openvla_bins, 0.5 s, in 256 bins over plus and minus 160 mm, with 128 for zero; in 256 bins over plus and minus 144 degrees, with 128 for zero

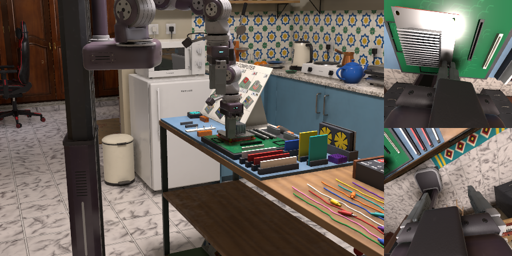R 75 -119 1401, 1 97 24, 13 23 -96, 94. L 143 22 1778, 1 97 23, 31 22 -92, 8. Base. Camera 512, -1 -97 -24

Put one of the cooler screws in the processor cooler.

128 128 128 128 128 128 255 128 127 128 129 181 141 1 128 128 128
